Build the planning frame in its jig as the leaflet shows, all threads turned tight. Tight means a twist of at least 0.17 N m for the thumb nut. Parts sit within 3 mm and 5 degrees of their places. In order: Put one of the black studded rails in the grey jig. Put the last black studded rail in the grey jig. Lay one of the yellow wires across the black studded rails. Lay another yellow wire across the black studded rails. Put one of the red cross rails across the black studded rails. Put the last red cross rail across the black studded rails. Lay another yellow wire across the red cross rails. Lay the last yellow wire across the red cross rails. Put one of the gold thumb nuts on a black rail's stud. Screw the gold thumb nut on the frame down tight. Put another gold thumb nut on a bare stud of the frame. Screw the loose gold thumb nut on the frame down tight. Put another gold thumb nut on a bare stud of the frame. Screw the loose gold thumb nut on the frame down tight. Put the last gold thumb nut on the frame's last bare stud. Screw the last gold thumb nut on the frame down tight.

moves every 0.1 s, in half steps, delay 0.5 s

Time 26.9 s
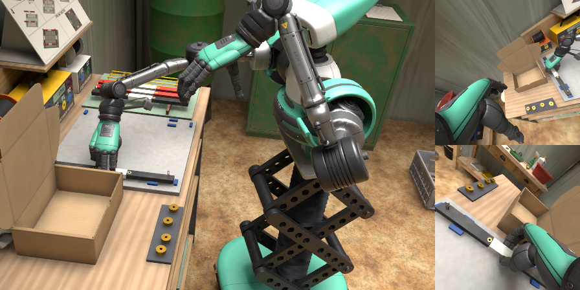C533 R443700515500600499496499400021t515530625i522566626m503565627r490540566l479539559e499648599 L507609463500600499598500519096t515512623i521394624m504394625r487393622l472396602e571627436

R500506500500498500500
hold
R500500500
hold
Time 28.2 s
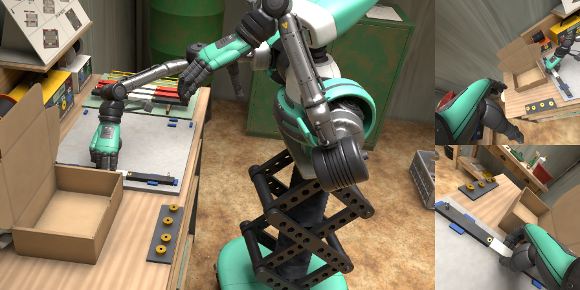C533 R443701515500600499496499400022t515529626i522567626m503566627r490540566l479539559e499648599 L507609463500600499598500519096t515512623i521394624m504394625r487393622l472396602e571627436

Rt500498499i502499499m503500499
hold
Ri501499500
hold
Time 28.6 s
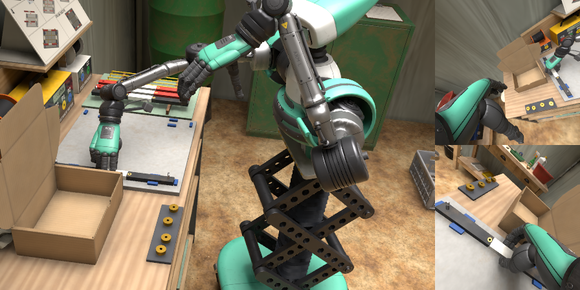C533 R443702515500600499496499400028t515526625i522570626m503569627r490540566l479539559e499649599 L507609463500600499598500519096t515512623i521394624m504394625r487393622l472396602e571627436

hold
hold
R500490502
R498474506
R500464524
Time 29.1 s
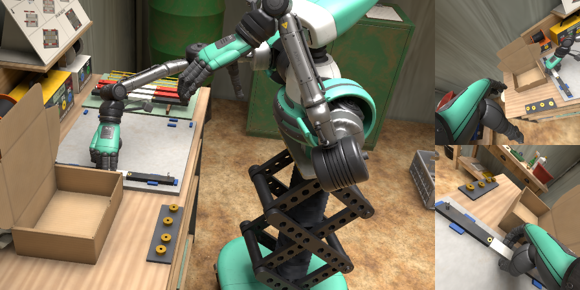C533 R443702515500600499496499400031t515524624i524570625m506570626r490540566l479539559e499649599 L507609463500600499598500519096t515512623i521394624m504394625r487393622l472396602e571627436

R504466552
R506470578500500498500e490480587
R507470594
R507474600
R507478602
R506484604502502498500e519492589
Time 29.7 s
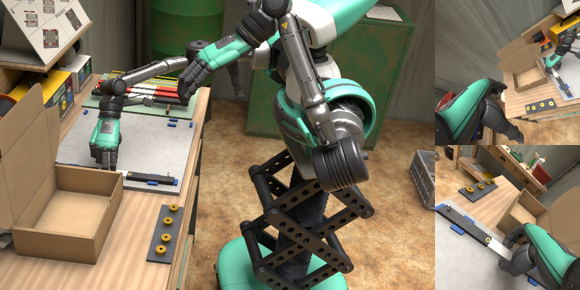C533 R443697517500600500496500400031t515524624i524570625m506570626r490540566l479539559e498647602 L507609463500600499598500519096t515512623i521394624m504394625r487393622l472396602e571627436

R504488604e522492583
R504492604e526498576
R504496604e531502574
R502494604500500500500e533500568
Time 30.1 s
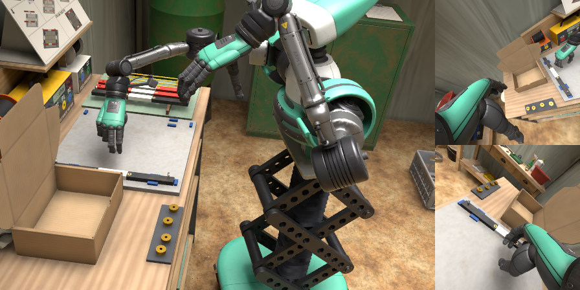C533 R444691536500600499496499400031t515524624i524570625m506570626r490540566l479539559e498643623 L507609463500600499598500519096t515512623i521394624m504394625r487393622l472396602e571627436

R502496604e535500562
R504494604
R504494604502502500500
R501494602
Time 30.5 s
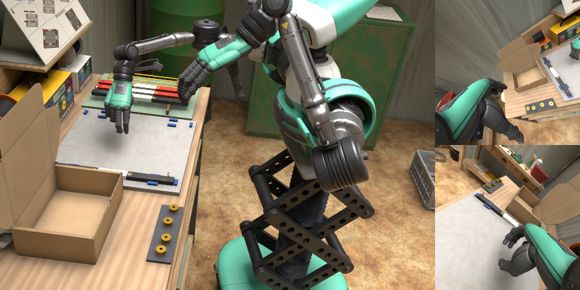C533 R445688558501600500495500400031t515524624i524570625m506570626r490540566l479539559e502642642 L507609463500600499598500519096t515512623i521394624m504394625r487393622l472396602e571627436

R501494602
R502494604
R504496604500502498500e535494536
R503500596e528492528
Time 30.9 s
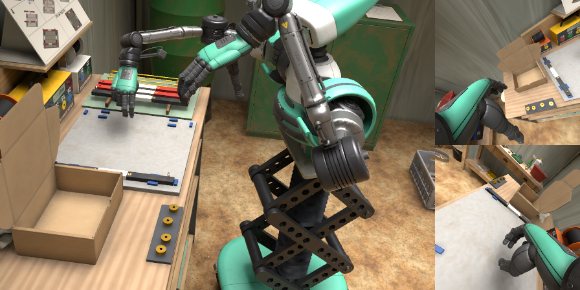C533 R446687581500600499495499400031t515524624i524570625m506570626r490540566l479539559e510643656 L507609463500600499598500519096t515512623i521394624m504394625r487393622l472396602e571627436

R502510584
R501520566502500500500
R502528552
R500524532t500501500
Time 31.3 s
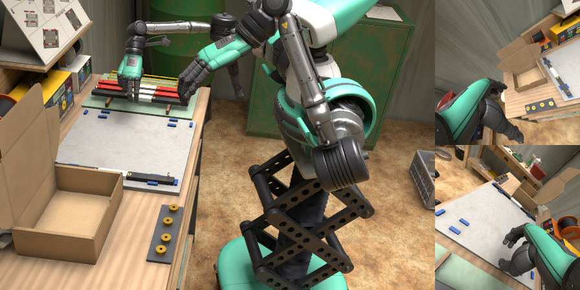C533 R446686604500600500494500400031t515524624i524570625m506570626r490540566l479539559e518643666 L507609463500600499598500519096t515512623i521394624m504394625r487393622l472396602e571627436

R501512514
hold
hold
hold
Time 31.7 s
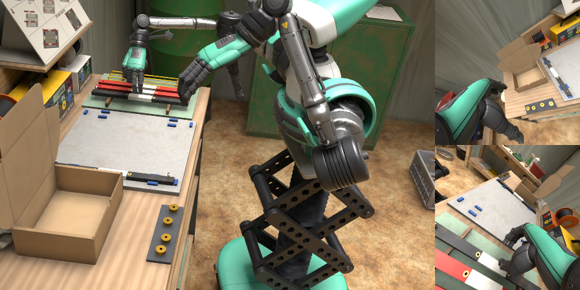C533 R447688622500600500493500400031t515524624i524570625m506570626r490540566l479539559e524643671 L507609463500600499598500519096t515512623i521394624m504394625r487393622l472396602e571627436

hold
hold
R500514498t500501500i500499500m500499500
R498526498500500502500t500504499m500498499r500500499
